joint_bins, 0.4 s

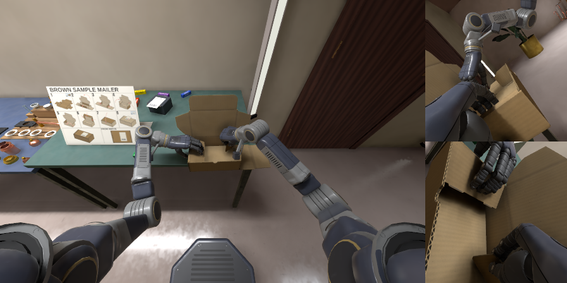R joints 33 47 -66 88 42 -64 -26, 569 -81 834, 29 -16 -94, 52 85 2, 0, tips 13 42 124, 20 55 127, 6 52 125, -13 48 122, -25 47 109. L joints 5 35 8 64 62 -103 -87, 513 90 825, 3 -48 -87, -2 87 -49, 60, tips 16 -11 124, 21 -86 125, 4 -86 125, -12 -84 121, -27 -83 111. Torso joints 523. Base. Head 0 49. Camera 106 0 1382, 66 0 -75, 0 -100 0

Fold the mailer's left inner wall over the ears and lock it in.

128 128 128 128 128 128 128 0 128 128 128 128 128 128 128 128 128 128 128 128 128 128 128 123 138 105 134 89 130 141 123 128 124 128 128 133 128 128 132 128 128 129 128 128 133 128 128 128 128 128 128 128
